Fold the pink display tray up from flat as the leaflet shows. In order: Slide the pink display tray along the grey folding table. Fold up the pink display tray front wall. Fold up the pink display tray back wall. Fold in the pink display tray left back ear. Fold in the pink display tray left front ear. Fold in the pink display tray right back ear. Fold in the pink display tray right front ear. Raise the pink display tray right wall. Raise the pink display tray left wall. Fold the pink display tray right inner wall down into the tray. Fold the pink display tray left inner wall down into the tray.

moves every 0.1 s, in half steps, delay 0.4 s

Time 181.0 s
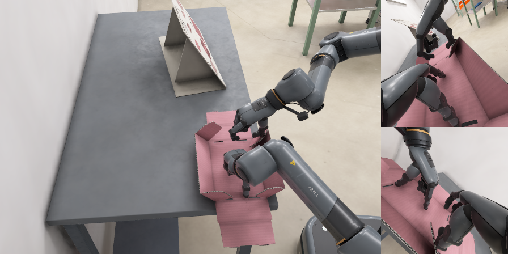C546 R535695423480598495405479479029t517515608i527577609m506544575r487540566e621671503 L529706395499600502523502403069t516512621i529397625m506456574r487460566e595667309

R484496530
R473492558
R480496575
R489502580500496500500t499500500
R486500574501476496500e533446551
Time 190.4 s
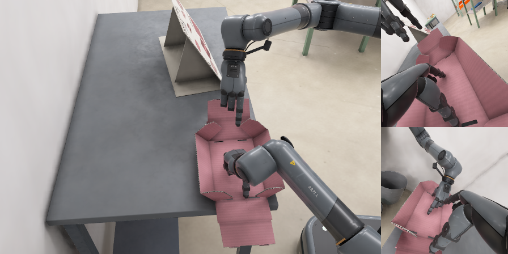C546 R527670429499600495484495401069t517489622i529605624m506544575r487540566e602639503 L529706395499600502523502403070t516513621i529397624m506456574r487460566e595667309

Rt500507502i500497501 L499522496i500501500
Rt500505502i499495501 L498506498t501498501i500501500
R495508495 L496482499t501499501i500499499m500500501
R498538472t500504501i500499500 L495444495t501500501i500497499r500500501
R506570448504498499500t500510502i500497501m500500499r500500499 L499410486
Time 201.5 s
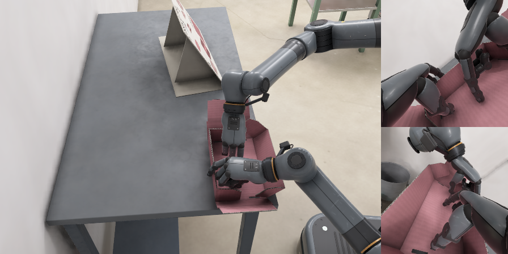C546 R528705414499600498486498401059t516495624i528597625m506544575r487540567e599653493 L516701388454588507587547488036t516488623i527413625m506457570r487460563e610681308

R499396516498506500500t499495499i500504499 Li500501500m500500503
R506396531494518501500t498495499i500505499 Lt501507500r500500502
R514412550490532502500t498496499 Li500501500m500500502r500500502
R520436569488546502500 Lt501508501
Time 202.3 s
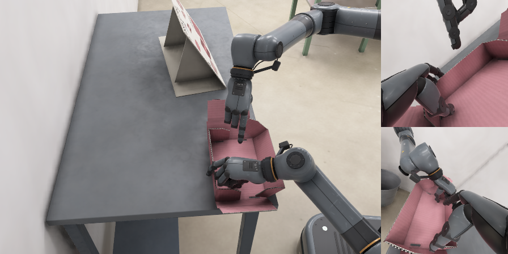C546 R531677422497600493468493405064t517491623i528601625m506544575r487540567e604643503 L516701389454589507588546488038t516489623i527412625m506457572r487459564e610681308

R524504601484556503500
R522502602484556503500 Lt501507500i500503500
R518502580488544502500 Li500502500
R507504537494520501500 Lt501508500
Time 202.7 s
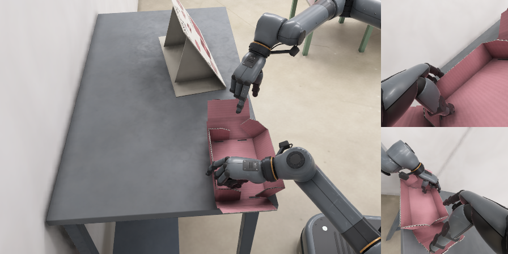C546 R537673443490598484432482429064t517491623i528600625m506544575r487540567e626637521 L516701389454589507588546488038t515489624i527410625m506457573r487459565e610681308

R496506509 Li500501500
hold
hold
Rt499491497i501506498
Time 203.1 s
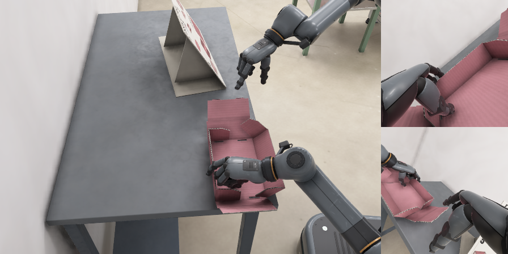C546 R542673462481596479412474459064t517491623i528600625m506544575r487540567e648626528 L516701389454589507588546488038t515488624i527411625m506457573r487459565e610681308

Rt498482492i499493501
Ri499487503
Ri499487503
Ri499492501
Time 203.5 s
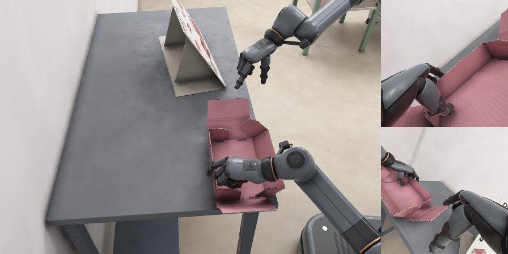C546 R542673462481596479412474460065t517490623i528600625m506544575r487540567e649625528 L516701389454589507588546488038t515489623i527411625m506457573r487459565e610681308

Ri500494501
Ri500494500
Ri500495500
Ri500496500
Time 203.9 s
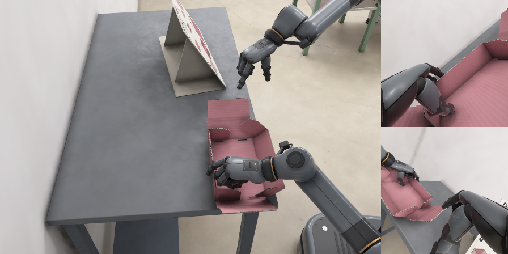C546 R542673462481596479412474460076t515473615i527588628m506544575r487540567e649625528 L516701389454589507588546488038t515489623i527411625m506457573r487459565e610681308

Ri500495499
hold
Ri500495499
R495510505500504498500i500494499
R495542525495512495500i500493499
R496576544492520491500
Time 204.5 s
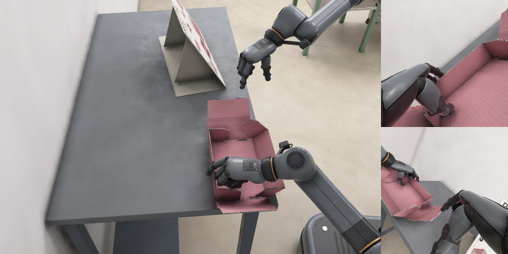C546 R542673462481596479412474460071t515473615i526577628m506544575r487540567e649626528 L516701389454589507588546488038t515489623i527411625m506457573r487459565e610681308

R498598531490520492500i500496499
R498598502491514494500i500497499
R499544465493508505500
R500486439496502519500i500498499
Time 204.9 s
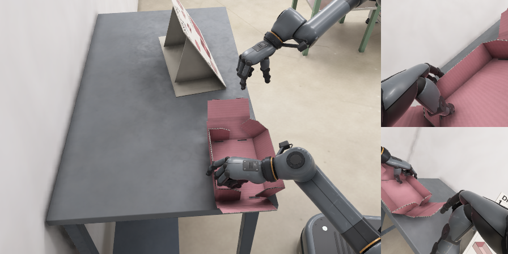C546 R542679466482596478409475466067t515473615i526570627m506544575r487540567e650626528 L516701389454589507588546488038t516489623i527411625m506457573r487459565e610681308

R502460428501502526500i500499499
R503458424506506529500
R501466422510508529500
R500478418511508524500
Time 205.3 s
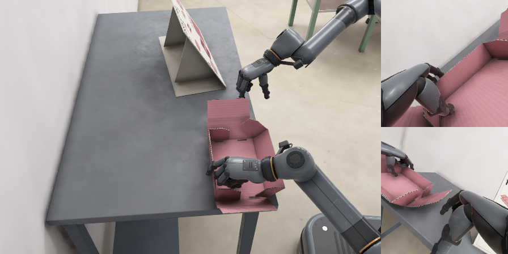C546 R542691463479594474407473476065t515473615i525566625m506544575r487540567e651639528 L516701389454589507588546488038t515489623i527411625m506457573r487459565e610681308

R501490412512508518500
R501502412513508514500i500501500
R501516424508504511500
R500528441502500510500
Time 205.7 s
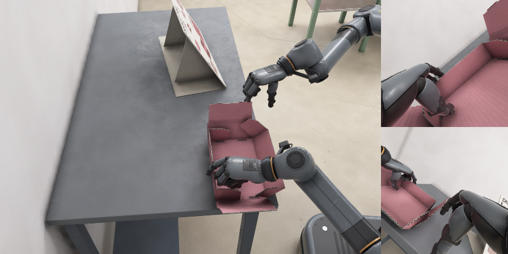C546 R543682447459589480414455478065t515473615i525565625m506544575r487540567e652658523 L516701389454589507588546488038t515489623i527411625m506457573r487459565e610681308

R502534457498498509500i500502501e504534469
R500536469497498507500
R480526484i500500501
R462516493499500496500i500498500
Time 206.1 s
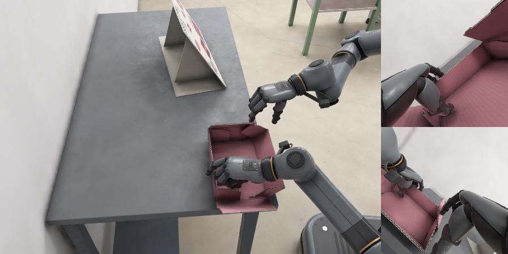C546 R544683430449585488418447479065t515473615i525565624m506544575r487540567e643675511 L516701389454589507588546488038t515489623i527411625m506457573r487459565e610681308

R449510500502500487500i500496500
R446508505505500483500i500495498
R446506507506500478500t500502501i500496498
R455510509506500476500i500499499
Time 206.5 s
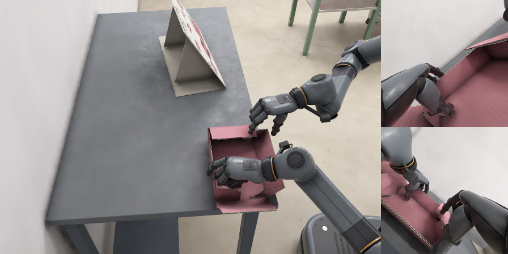C546 R542687424445582486420443480066t515473615i525567626m506544575r487540567e644681505 L516701389454589507588546488038t515488623i527411625m506457573r487459565e610681308

R467514511506500476500i500503500
R476522513507500472500i500505501e460468504
R482526510510500467500t499501501i501508502e453466499
R485530507511498463500
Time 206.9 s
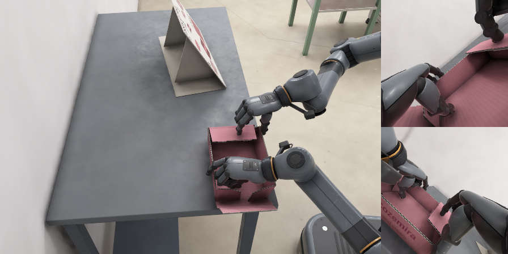C546 R533688424456589489414455478064t516473615i525562624m506544575r487540567e632678504 L516701389454589507588546488038t516488623i527410625m506457573r487459565e610681308

R497536507518480466500t499503502i500501502
R507542507523458473500i500498501
R514544509526442476500i500495501
R516548511530434478500
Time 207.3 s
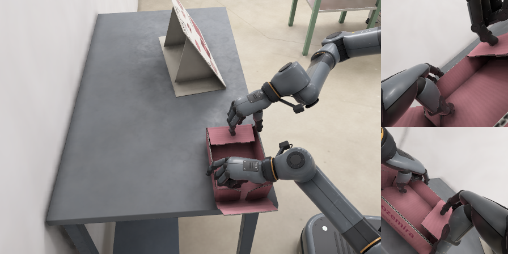C546 R530690425475597494407474475062t516475617i525565623m506544575r487540567e622671504 L516701388454588507588547488037t516487624i528410625m506457573r487459565e610681308

R512548510533432481500i499492499
R506550511534430485500i499490499
R498552511535430491500
R494554513534428495500
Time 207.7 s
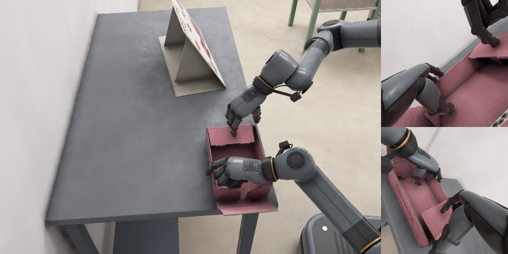C546 R532689427487599504418492443063t515478618i526572626m506544575r487540567e616661506 L516701389454588507588547488038t516487624i528409625m506457573r487459565e610681308

R491558518532428498500
R493560524529432500500 L494526501
R496566531522458500500
R497570537515486495500
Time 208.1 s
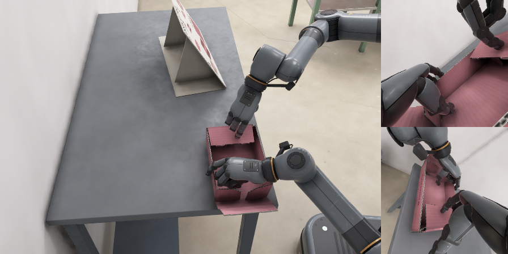C546 R530689427480596518457507410063t515478618i526571626m506544575r487540567e610651506 L516701388454588507588547488037t517487624i528409625m506457573r487459565e610681308

R491508506500500498500 L491506506500500498500 B500500500
R491506506500502498500
Ri499495499
Ri500498500
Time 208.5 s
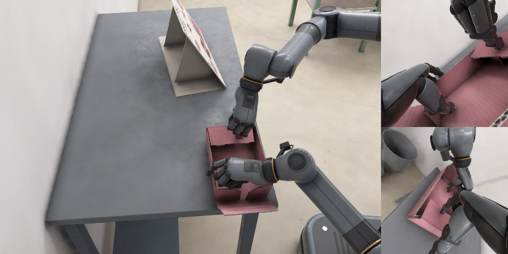C546 R529688426466592517493516401062t515478618i525569626m506544575r487540567e606648505 L516701388454588507588547489037t518486624i528408624m506457573r487459565e610681308

R498506500i500499500
R498506498 L500512498
R496506501500500500500
R497506505489498496500 L500516498
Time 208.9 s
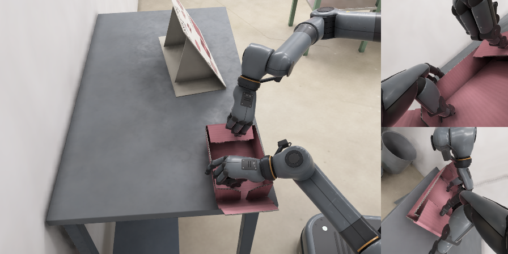C546 R528689427467593516493514401058t515478618i525562625m506544575r487540567e607648505 L515700389455589507588546488041t516492624i527411625m506457573r487459565e609681308

R495506507478496492500i500501500 L500520498
R495508507473496489500 L498522498
R496510509471498489500 L498524498
R495510507471498489500 L498524498
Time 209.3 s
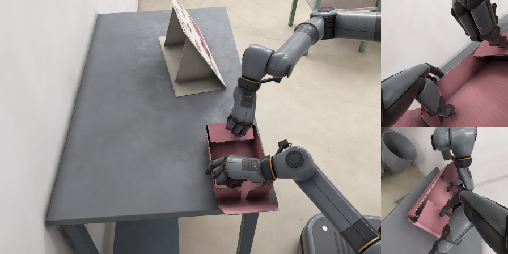C546 R528689426467593515494514401057t515478618i525560625m506544575r487540567e606648504 L516700389454589507588546488041t516492624i527411625m506457573r487459565e609681308

R493508507473498489500
R495508505482498493500 L496524499
hold
hold
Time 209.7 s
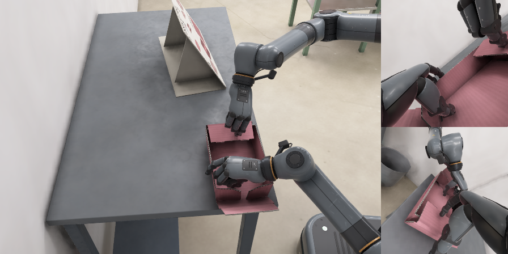C546 R528690427474596495496493400058t515478618i525560625m506544575r487540567e609651506 L516701389454589508588546488041t516491624i528410625m506457573r487459565e610681308

Rt501505502
R496504501t502516506
Rt502518505
Rt503519504
Rt502515502
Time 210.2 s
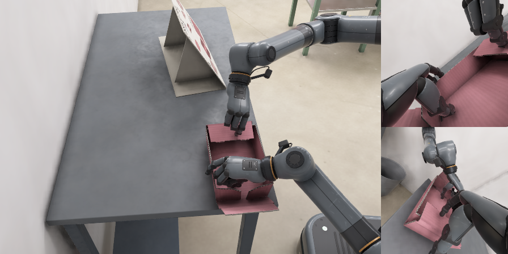C546 R528690427478596484497483401058t515478618i525561625m506544575r487540567e610654506 L516701389455589508588546488041t516490624i528410625m506457573r487459565e610681309

Rt502515501
Rt502513500
Rt502516499
Rt503517498
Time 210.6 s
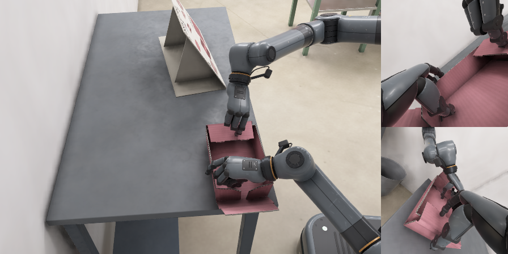C546 R528690427478596484497483401039t518497624i525561625m506544575r487540567e610654506 L516701389455589508588546488041t516490624i528410625m506457573r487459565e610681309

Rt503519496
Rt503518495
hold
Rt502513498
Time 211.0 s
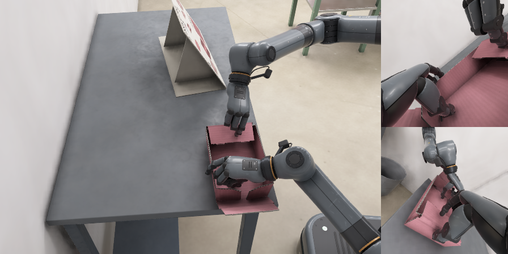C546 R528690427478596484497483401025t519511624i525562625m506544575r487540567e611654506 L516701389455589508588546488041t516490624i528410625m506457573r487459565e610681309

hold
hold
hold
R496506493515500503500
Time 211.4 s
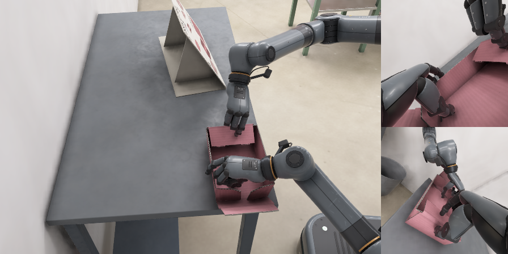C546 R528691428478596485497484401017t521520622i525563625m506544575r487540567e611654506 L516701389455589507588546488041t515491623i527410625m506457573r487459565e610681309

R498512490530498506500
R498516490534498508500
R498520492534500508500
R497524495532500508500t498491502
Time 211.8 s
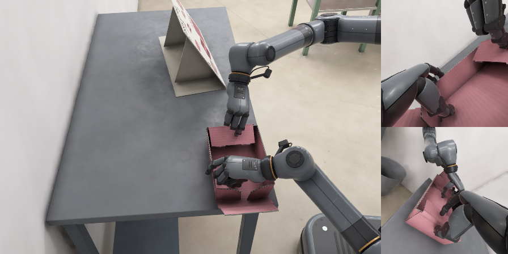C546 R528691428478596485497484401017t522520623i525563625m506544575r487540567e611654506 L516701389455589507588546488041t515491623i527410625m506457573r487459565e610681309

R498530500530500506500t498490501e486488491 L496524499
R497534515521498504500t498491500e496492499
R496534529513498502500t499494500
R496534529t500502500
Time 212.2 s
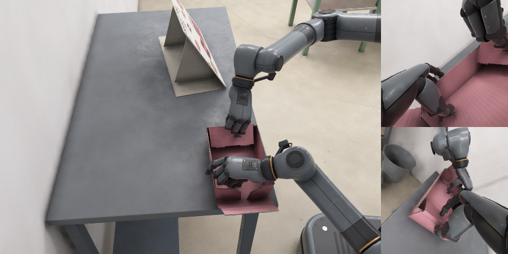C546 R528692428472596507498507400016t522520623i525562625m506544575r487540567e607650505 L516701389455589507588546488040t515490624i528410625m506457573r487459565e610681309

R493506503500500498500t501505500 L493506505 B500500500
Rt501506500 L493504503500500498500
hold
Rt500504500
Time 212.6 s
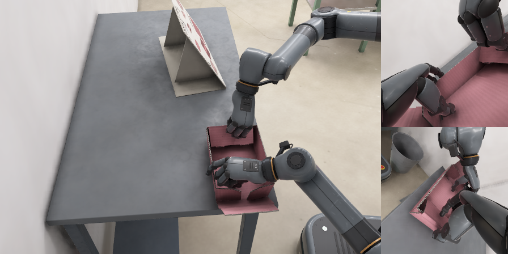C546 R528692427467592518499519402026t520510624i525561624m506544575r487540567e605647504 L516701388454589508588546489040t518489624i528409625m506457573r487459565e610681309

Rt501505499 L500508500
Rt501506499 Lt500503500i500502500
R500514512502500500500t501506499
R503528526504502501500t501506499
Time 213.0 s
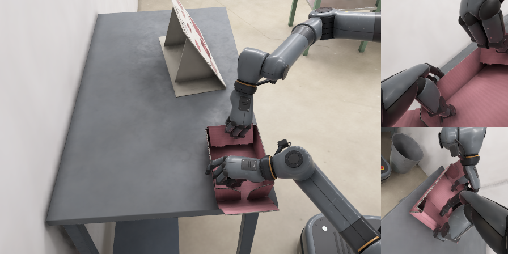C546 R527692428468593517499518402022t521514624i525562625m506544575r487540567e605647504 L515700389455589508588545489042t517493624i527411625m506457573r487459565e610681309

R503530526506502499500
R502528522t500501500
Rt500498501 Lt499503500
hold
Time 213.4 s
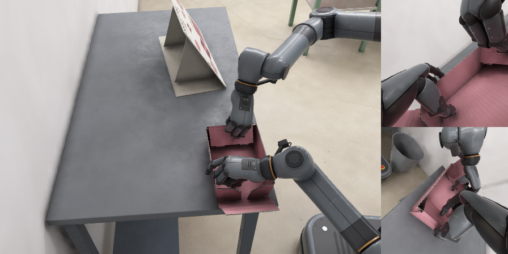C546 R527693428467593518499519402020t521517623i525563625m506544575r487540567e605647504 L515700389455589508588546489042t517493624i527412625m506457573r487459565e610681309

Rt499495500i500501500
Rt497482499i500501500
Rt497480500 Lt499502500
Rt498480499i500498500 Lt499501500i500503501m500500499r500500499
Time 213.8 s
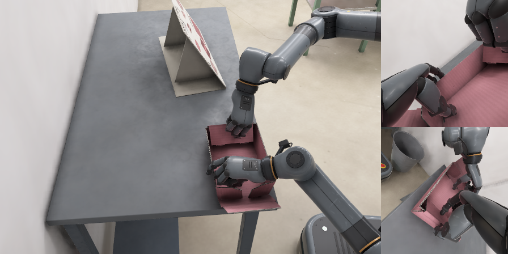C546 R528694430466592518499519402020t521518624i525565625m506544575r487540567e606648505 L516700389455589508588546489043t518494624i527412625m506457573r487459565e610681309

Rt498482497i500498500
Rt498482495 Lt499500500i500504500
Rt498484494 Lt499496500i499507500m500500498r500500498
Rt499489495 Lt499492500i499510500m500500497r500500497
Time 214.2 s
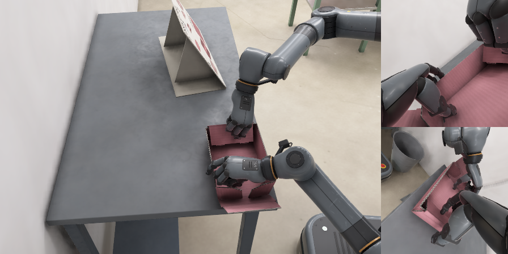C546 R528694430467592519499519402039t519500624i525567625m506544575r487540567e607648505 L516700389455589508588546489043t518494624i527412625m506457573r487459565e610681309

Lt499495500i499507500m500500497
Li500505500m500500497r500500497
Lt500507500i501493500m500500503r500500503
Li501491500
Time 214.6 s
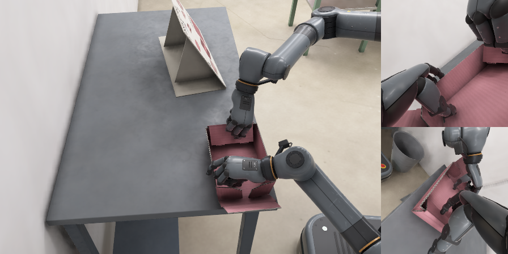C546 R528694430467592519499519402060t516478618i525567625m506544575r487540567e607648505 L516700389455589508588546489039t518492624i527415625m506457572r487459563e610681309

Lt500507499i501492499m500500504r500500505
R499508504502502500500 Lt500507499i500498499m500499504r500500505
R502498500495516497500 L498512498t500508499i500501500m500499502r500500505
R505484493488536492500 L498516498m500500501r500500504
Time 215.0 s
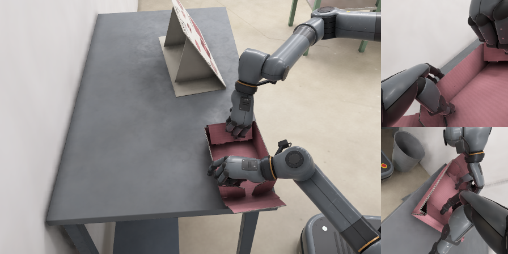C546 R528695431467592519499520402064t516475616i525567626m506544575r487540567e607648505 L516701389454589508588546489037t517489624i527415625m506457571r487459562e610681309

R511484494482554489500 L500522498t500508500r500500503
R516494499478564490500 L498528498t500509500r500500501
R519504504476568492500 L498528498t500510500
R517506505477570496500 Lt500512500
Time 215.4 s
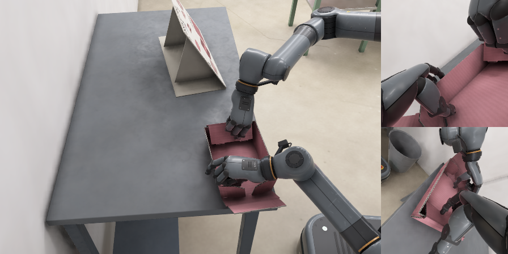C546 R528695431471594520490517402064t516475616i525567626m506544575r487540567e607648505 L516700389454589508588546489041t517491623i527412625m506456575r487460568e610681309

R515508501478568500500 L496528499t500514499
R512508500478568504500 Lt500515499r500500499
R504508497483566505500 Lt500516499
R491508494489564506500 Lt500517499r500500498
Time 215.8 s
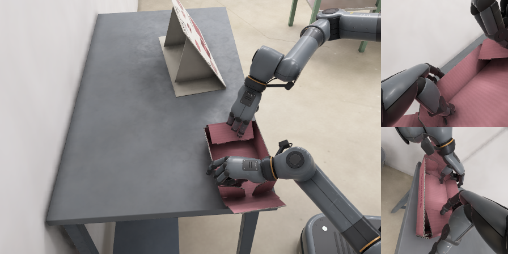C546 R533693430486598513446504416063t516475616i525566625m506544575r487540567e613652509 L516701389455589508588546488039t517489623i527412625m506456575r487460570e610681309

R480508494497550505500 Lt500518499
R475508497502528502500 Lt500519499r500500498
R474508501507514497500 Lt500519498
R478510502511508494500 Lt500520498
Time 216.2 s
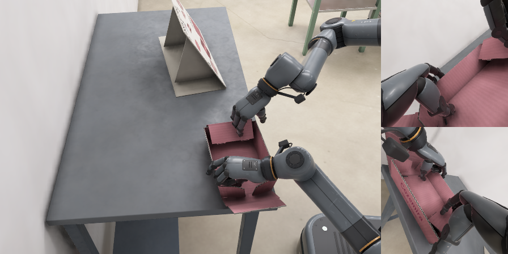C546 R536693430488599505412491454063t516475616i525566625m506544575r487540567e619661509 L516701389455589508588546488039t517490623i527412625m506456575r487460569e610681309

R482512503511504492500 Lt500520497
R487514507510502490500t500503502 Lt500520497
R489512508506500491500
hold
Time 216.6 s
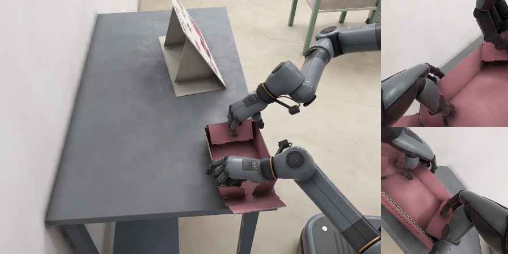C546 R532694429489599509404492473062t516475616i525564625m506544575r487540567e616665503 L516701389455589508588546489040t517491624i527412625m506456575r487459567e610681309

Ri500501500 Lt500520497
hold
Ri500500501 Lt500519497
R494508503502502500500 L500528498497500505500t500518497
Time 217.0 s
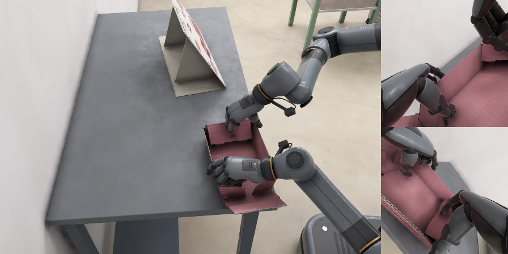C546 R531694429494599514404498473062t516475617i525564625m506544575r487540567e612664501 L516701389454589508588546489040t518491623i527412625m506456575r487460567e610681309

R498502500499500506500 L502528500496500511500t500516497
R500498500498500511500 L502530500497500515500
R500494498498500511500 L502530500497500517500
R499496496499500506500 L502530500496500513500t500517499
Li500502500
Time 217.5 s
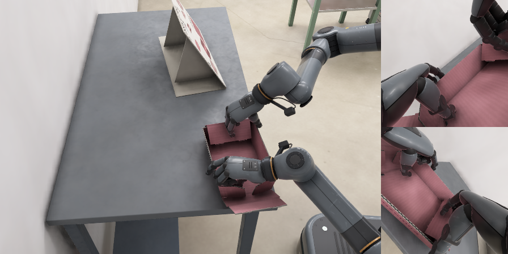C546 R531694429493599514404498473061t516476617i525564625m506544575r487540567e612664501 L516701389452588508587548489041t518492622i527412625m506456575r487460567e611682309

hold
Li500503500
Rt501503501
Rt502512505
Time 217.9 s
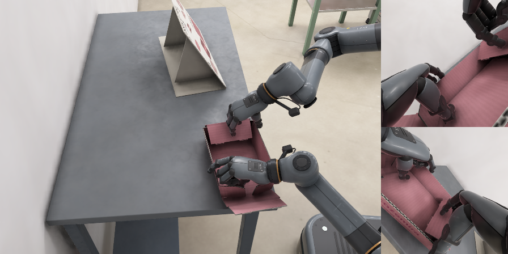C546 R531693429486598513404490473060t516477618i525565626m506544575r487540567e614665502 L517701389443582506581557487041t518491620i527410625m506456575r487460567e614684309

Rt503522507
Rt503524507 Li500503501
Rt502519505
Rt502510503 Li500504500
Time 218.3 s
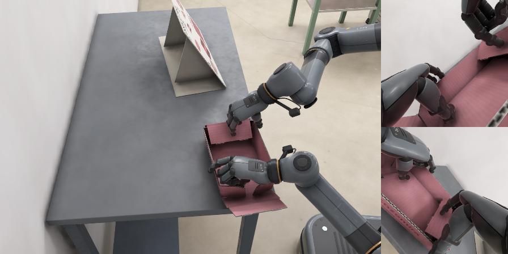C546 R531693429486598513404490473059t516478618i525565626m506544575r487540567e614665502 L517701389443582506581557487041t517491620i527411625m506456575r487460567e614684309

Ri500501500
hold
hold
hold
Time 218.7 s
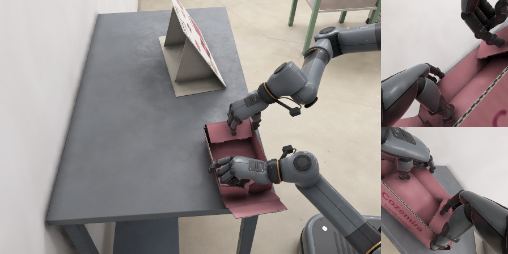C546 R532692429486598513404490473042t517495624i525565626m506544575r487540567e614665502 L517700390443582506581558487041t517491620i527411625m506456575r487460567e614684309

hold
R492512502501498496500
R492516502501498494500
R493518503500500492500
R493520505502500491500 Li500503501
